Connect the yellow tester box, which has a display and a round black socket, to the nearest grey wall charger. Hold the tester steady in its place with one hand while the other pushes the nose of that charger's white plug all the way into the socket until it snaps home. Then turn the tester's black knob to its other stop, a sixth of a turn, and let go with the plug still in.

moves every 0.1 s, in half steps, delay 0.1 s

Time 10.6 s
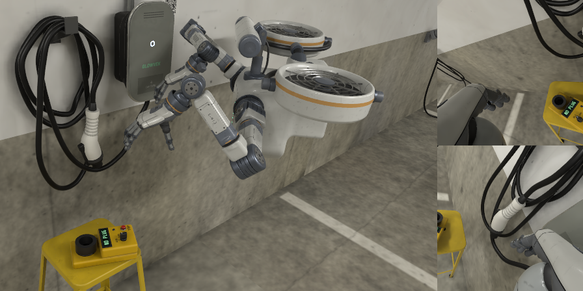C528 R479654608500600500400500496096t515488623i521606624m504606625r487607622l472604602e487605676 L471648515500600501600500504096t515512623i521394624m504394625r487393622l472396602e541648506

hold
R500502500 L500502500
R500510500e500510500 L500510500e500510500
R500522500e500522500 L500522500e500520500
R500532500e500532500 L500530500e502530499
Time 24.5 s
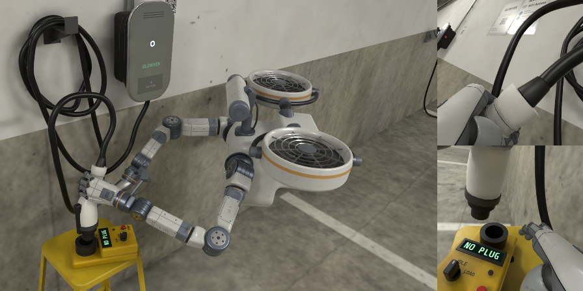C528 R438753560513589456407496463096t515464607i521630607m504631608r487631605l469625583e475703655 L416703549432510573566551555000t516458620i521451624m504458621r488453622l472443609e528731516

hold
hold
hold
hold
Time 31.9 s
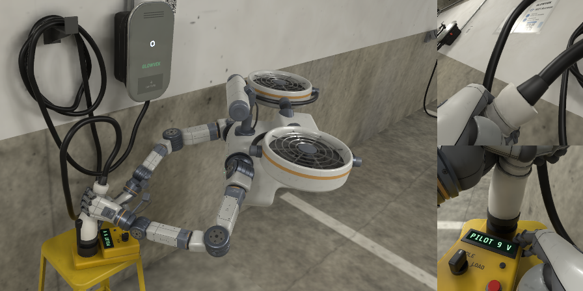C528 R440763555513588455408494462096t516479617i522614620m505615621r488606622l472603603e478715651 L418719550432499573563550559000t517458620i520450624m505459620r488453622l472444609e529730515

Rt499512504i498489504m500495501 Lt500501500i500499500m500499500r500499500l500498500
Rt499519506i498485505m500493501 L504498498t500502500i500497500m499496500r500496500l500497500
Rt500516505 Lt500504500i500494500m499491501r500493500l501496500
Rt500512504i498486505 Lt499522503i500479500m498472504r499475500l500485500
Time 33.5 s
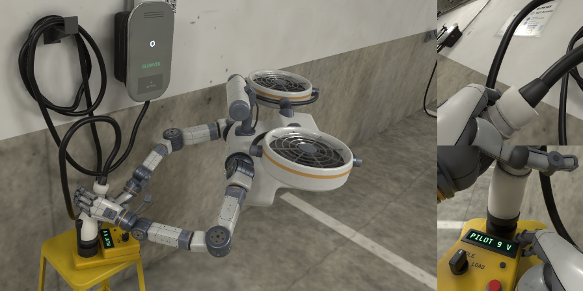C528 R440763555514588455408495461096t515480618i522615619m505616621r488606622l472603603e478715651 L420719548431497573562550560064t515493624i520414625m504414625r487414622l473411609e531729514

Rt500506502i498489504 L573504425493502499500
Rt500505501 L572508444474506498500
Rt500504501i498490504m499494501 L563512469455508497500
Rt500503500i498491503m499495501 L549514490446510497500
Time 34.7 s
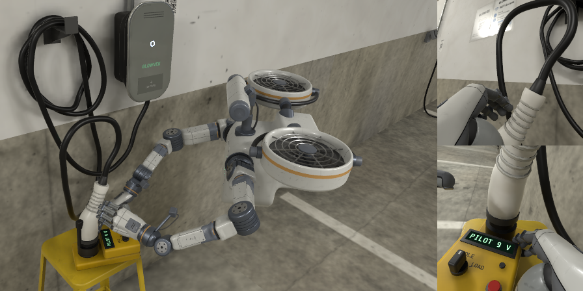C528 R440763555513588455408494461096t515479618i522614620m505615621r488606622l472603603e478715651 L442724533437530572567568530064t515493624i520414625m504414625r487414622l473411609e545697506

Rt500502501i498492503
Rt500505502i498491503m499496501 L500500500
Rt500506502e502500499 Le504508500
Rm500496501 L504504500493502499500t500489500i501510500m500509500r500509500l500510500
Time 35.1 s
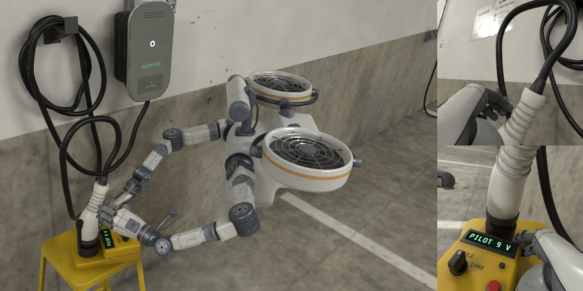C528 R440763555514589456408495461096t515478618i522614620m504615621r488606622l472603603e478715651 L442724534437530572567568530064t515493624i520414625m504414625r487414622l473411609e546698506

L513508507472508499500t500487500i501512500m500512500r500511500l500512500
L521514509453512498500t500488500i500512500m500512500r500512499l500510500
L523514513446514497500t500493500i500503500m500501500r500505499
L519516515446514497500t500501500i500502500m500502500r500503500
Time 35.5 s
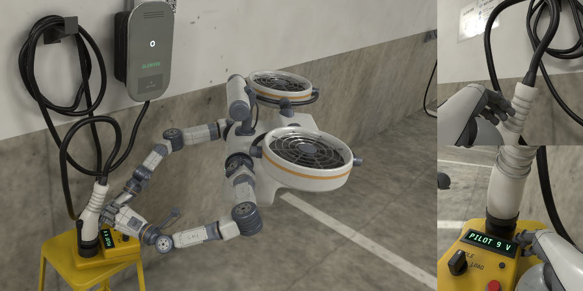C528 R440763555514589456408495461096t515479618i522614620m505615621r488606622l472603603e478715651 L445726535441544568569572513041t515482624i521425625m504425625r487424622l473423609e548696506

L517516516446516497500t500498500i500502500m500503500r500502500l500502500
L517516516446518497500t501487498i500509499m500505499
L516516517446520497500t500499500i500502500m500502500l500501500
L514518518446520497500t500492499i500504499m500503500l500501500
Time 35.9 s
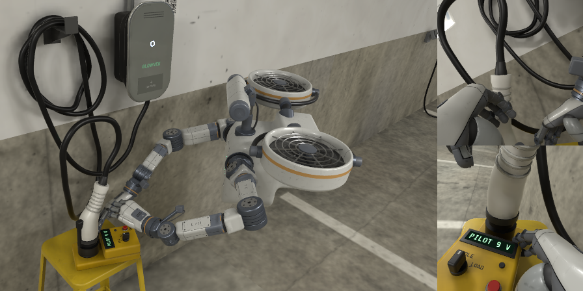C528 R441763555514589456408495461096t515479618i522614620m505615621r488606622l472603603e478715651 L449730537449567554569569480036t515479624i521428625m504427625r487428622l473425610e551691507

L513518516448520496500t499505501i500497500m500500501e499482503
L512518518448522496500
L511518517448522496500t500505501i500497501
Rt501506502i496491503 L511520517450522495500
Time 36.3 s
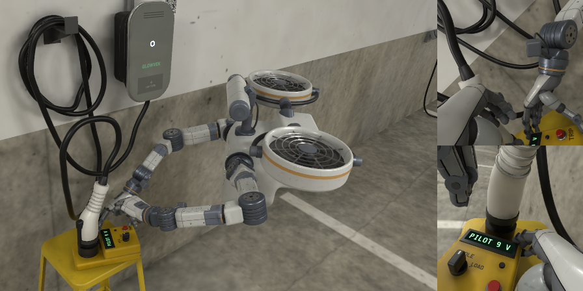C528 R441763555514589456408495461096t515479618i522614620m505615621r488606622l472603603e478715651 L453735540457585531565553445029t515474624i521431625m504429625r487428621l473426610e551687508

L509520518450524495500
L508520516450526495500e474460511
L508520514450524495500e468452517
L508520514453524493500e462446522
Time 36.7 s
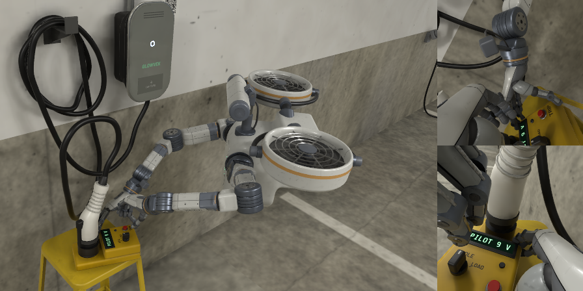C528 R441763555514589456408495461096t516479618i522614620m505615621r488606622l472603603e478715651 L456740543463593500552521417034t515478624i521429626m504429626r487428621l473426610e546679510

L504516512464520496500e469460519
L504510507476512497500e482478512
L502504504490506498500e493492504
hold
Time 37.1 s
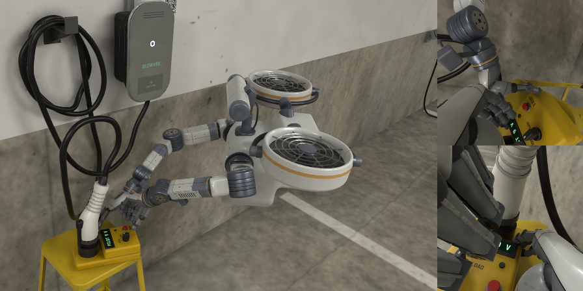C528 R441763555514589456408495461096t516479618i522614620m505615621r488606622l472603603e478715651 L457743544465591479540494409034t515478625i521429626m504429626r487428621l473426610e540670513

L499500498500500500500
hold
hold
L497508499
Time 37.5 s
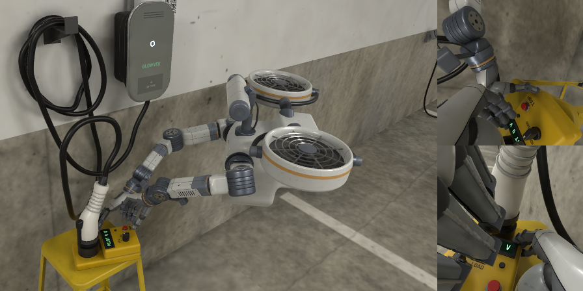C528 R441763555514589456408495461096t516479618i522614620m505615621r488606622l472603603e478715651 L457743544465591478539493408034t515478625i521429626m504429626r487428621l473426610e539670514

L496514500
L493522499501498497500
L492528498
L491530496
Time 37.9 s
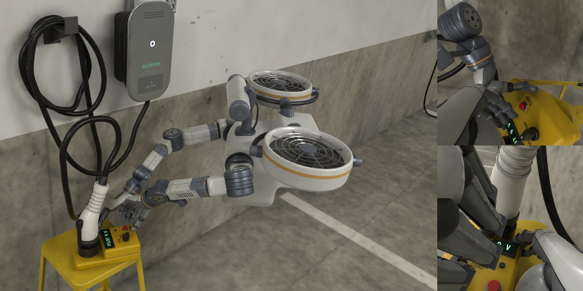C528 R441763555514589456408495461096t516479618i522614620m505615621r488606622l472603603e478715651 L456746544466591478540493409034t515478625i521429626m504429626r487428621l473426610e537670514

L491530496500498500500t500494500i500506500m500506500r500505500l500504500
L490530494
L490528494t500494500i500506500m500506500r500505500l500504500
Rt500507503i497490504 L493522495t500495500i500506500m500506500r500505500l500505500
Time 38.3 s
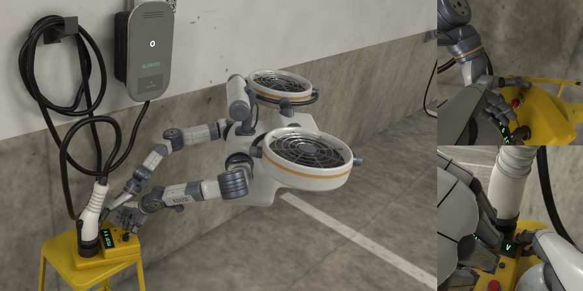C528 R441763555514589456408495461096t516479618i522614620m505615621r488606622l472603603e478715651 L455752543467592478541493409028t515475625i521432626m504432626r487431621l473428610e533673513

L494516497t500496500i500506500m500506500r500505500l500505500
L496510497t500496500i500506500m500506500r500505500l500505500
Rt500504501i497491503 L497504499t500495500i500507500m500506500r500505500l500506500
Rt499501499i498492503m500496501 Lt500495500i500507500m500506500r500505500l500506500
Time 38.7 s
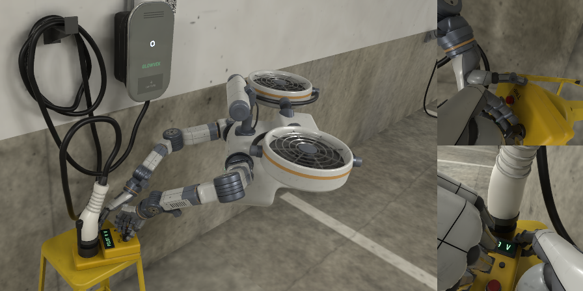C528 R441763555514588456408495461096t516479619i522615620m505616621r488606622l472603603e478715651 L453756542467592478541493409013t515468625i521440626m504440626r487438621l473435610e531675513

Rt499499499i498493503 Lt500499500i500503499m500502499r500506500l500507500
Rt499499499 Lt501483494i499510496m500505497r500508500l500508500
Rt498503501i498492503 L499502498499502498500t504467484i498518491m500509494
L499500498499508498500t506457475i498525487m501513493
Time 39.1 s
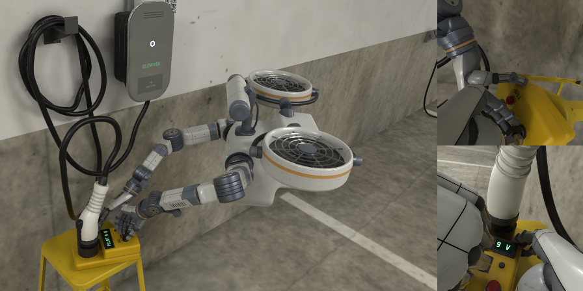C528 R440763555514588455408495461096t517478617i522614620m505615621r488606622l472603603e478715651 L453756542467592478541493409008t515466625i521443626m504443626r487445622l472444610e531675513

Rt498507503i498492503m499496501 L499500498500516500500t506459476
Rt498509503i497491503 L499500498501526502500i500527487m501514494r500502500l500501500
R497502504502502499500t499507502 L502500499500532500500
Rt500505501 L502500499499536498500t503461477r500501500
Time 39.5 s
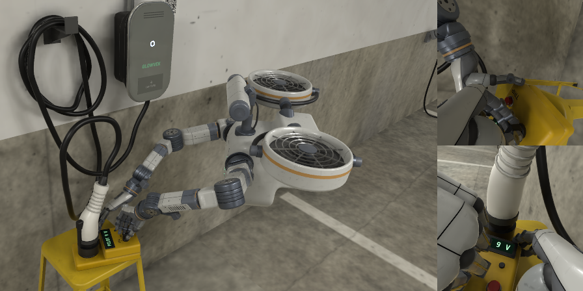C528 R440763555514589456408495461096t515479618i522614620m505615621r488606622l472603603e478715651 L453756542465592481533493406005t517463624i521442626m506443625r487449622l472447610e532680510

Rt501502501i497492503 L501502497499538498500i499529486m499513493
Rt501502501m499496501 L501502497502538499500
L499502498502536499500
Rt501503501i498493503 L499502498500536500500
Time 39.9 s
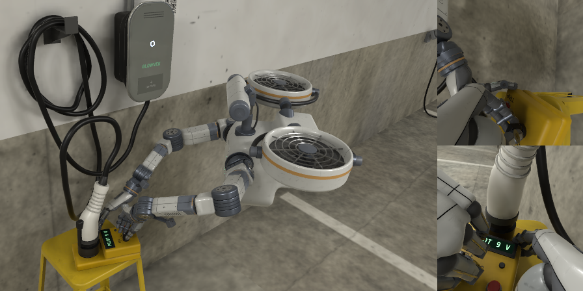C528 R440763555514589456408495461096t515478618i522614620m505615621r488606622l472603603e478715651 L453756541461592493503494400004t519462623i520441627m504445626r487450622l472448610e530685510

L499502498498536501500t500462478i498530485
L499502498498536501500
Rt501502500i498494502 L499502498500538500500
Rt502501500 L497502499500538500500
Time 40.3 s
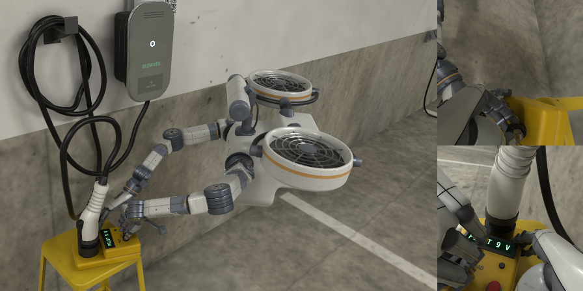C528 R440763555514589456408495461096t515478617i522614620m505615621r488606622l472603603e478715651 L453756541460592504477494403004t518462623i521441627m504445625r487450622l472448610e524685511

Rt502500500 L497502499500538500500
Rt502502501i497493503 L497502499499536498500
Rt501506502i497491503m499496501 L498502501499536498500t499462478e460492523
Rt502507503 L500502500498538501500
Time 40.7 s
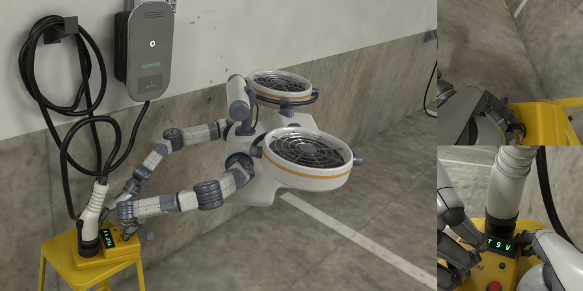C528 R440763555514589456408495461096t515478617i522614620m505615621r488606622l472603603e478715651 L453756541463592516451495413004t518462623i521441627m504445625r487450622l472448610e516685515

Rt503506502 L499502498498536501500e460488528
Rt503505502i498492503 L499502498500530500500
L500500500500522500500
Rt504504501
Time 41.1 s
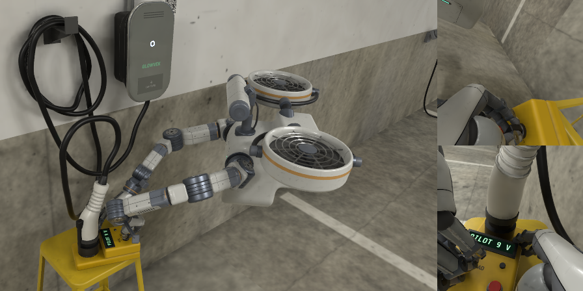C528 R440763555514589456408495461096t514479618i521614620m504615621r488606622l472603603e478715651 L453756541468591525431495428005t517463624i522442626m504444625r487450622l472448610e508683520

L499502503497504499500
Ri497492503
Lt498461478
Rt500503502i498494502m500497500 Lt499470486i498522490m501509495
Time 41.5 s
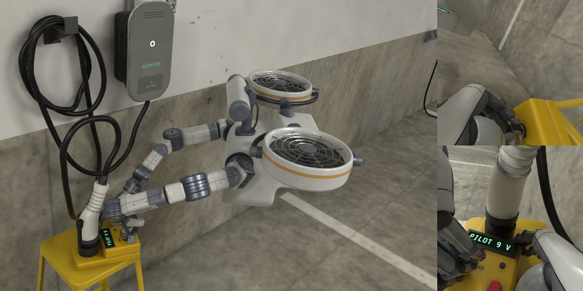C528 R440763555514589456408495461096t515479618i521614620m504615621r488606622l472603603e478715651 L453756541469591526427495431004t518463624i522442626m504445625r487450622l472448610e506684521

Rt500501501i500498501m500499500 Lt499489496i499508497m500503498
Rt500499499i500501499m500501499r500501499 Lt500501500i500499500m500499500r500499500l500499500
Rt502498498i500503498m500503498r500504498l500503498 Lt500503500i501497500m500497500r500496500l500496500
Rt501495497i500505497m500505497r500506497l500504497 Lt500504500i501495500m500495500r500494500l500494500
Rt499488491i499515487m500515487r500522484l498519483 Lt498515500i500484499m500485500r500482500l500482500
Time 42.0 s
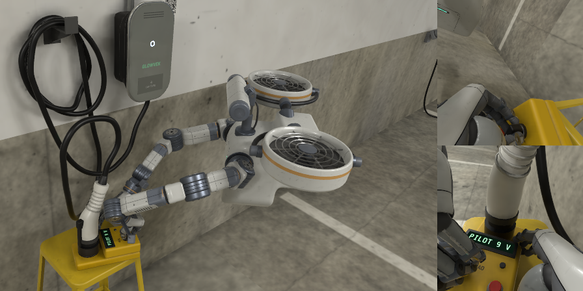C528 R440763555514589456408495462096t515477617i522616618m504617620r488608621l472604603e478715651 L453756541469591526427495432009t518466624i521440626m504443625r487449621l472446610e506684521

Rt498487487m500511490 Lt497520500i499482499m500481500r500478500l500480500
Rt500493492i500508492m500508492 Lt498513500i499488499
Ri500502498m500502498r500505496l499506494 Lt499505500r500490500l501490499
Rt502500500l499504496
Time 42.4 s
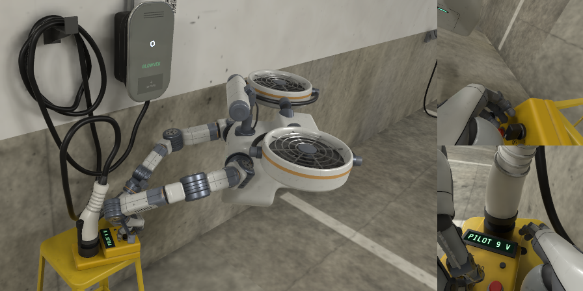C528 R440763555514589456407496462096t513464606i521630606m504630609r487629606l471620590e478715651 L453756541469592526427495432044t516484624i521423625m504425625r487427622l472426610e506684521

Rr500501499l499504495
Rl499503496 Li500501500l500499500
hold
hold
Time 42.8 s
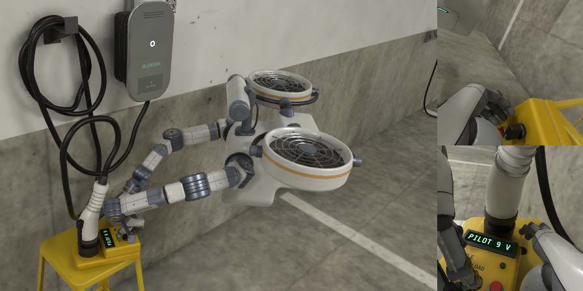C528 R440763555514589456407496462096t515464606i521630607m504631608r487631605l470624584e478715651 L453756541469592526427495432046t516484624i521423625m504423625r487423622l473421609e506684521

R500498500 L502498499
R501484502 L506486494
R505466504 L512472489
R518446504 L521456480t499499500
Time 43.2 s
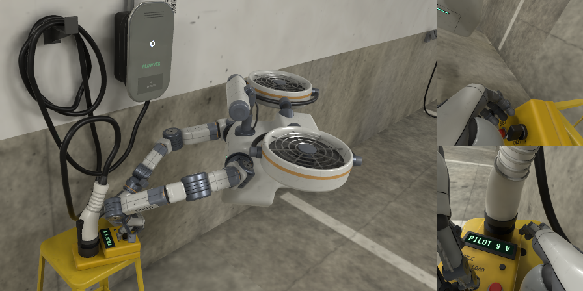C528 R440761555514589456407495462096t515464606i521630607m504631608r487631604l469625583e478715651 L454754541469592526427495432045t516484624i521423625m504423625r487423622l473421609e507683521

R535434502 L527446470
R552442495 L531444465
R564454488 L534446462
R573468484 L535452459
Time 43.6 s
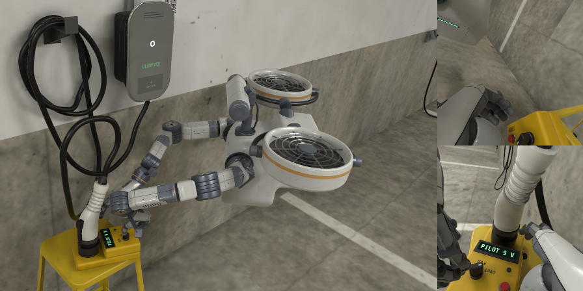C528 R447749555513589456407495462096t515464606i521630607m504631608r487631604l469625583e476708654 L459744535469591526427495432045t515483624i521423625m504423625r487423622l473421609e515679517

R576476482 L535456459
R564484484 L529464464
R545492487 L522474473
R523496492 L511488487
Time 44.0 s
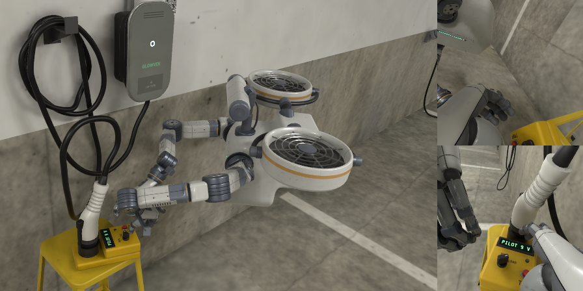C528 R463743552513589456407495463096t515464606i521630607m504631608r487631604l469625583e476705652 L466734526469591526427495432045t515483624i521423625m504423625r487423622l473421609e522678514

L503498496
R500500500
hold
hold
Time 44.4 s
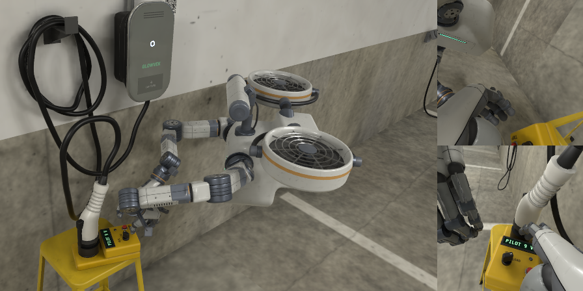C528 R465743551513589456407495462096t515464606i521630607m504631608r487631604l469625583e476705650 L467733525469592526427495432045t515483624i521423625m504423625r487423622l473421609e523678514

hold
hold
hold
hold
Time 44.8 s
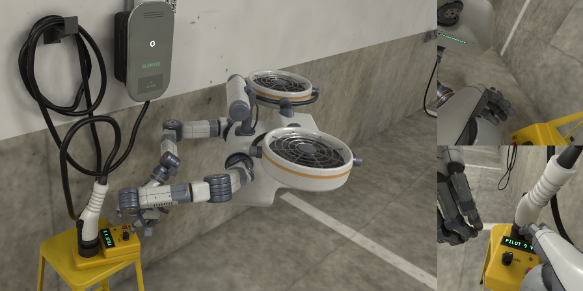C528 R465743551514589456407496462096t515464606i521630607m504631608r487631604l469625583e476705650 L467733525469592526427495432045t515483624i521423625m504423625r487423622l473421609e523678514

hold
hold
hold
hold
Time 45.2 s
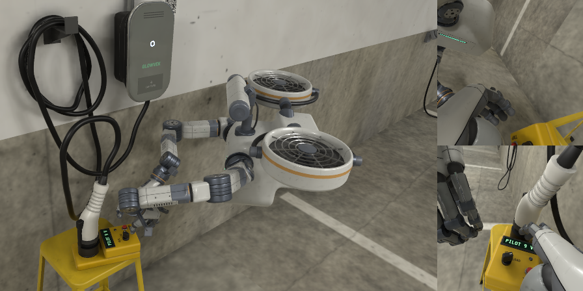C528 R465743551514589456407496462096t515464606i521630607m504631608r487631604l469625583e476705650 L467733525469592526427495432045t515483624i521423625m504423625r487423622l473421609e523678514

done
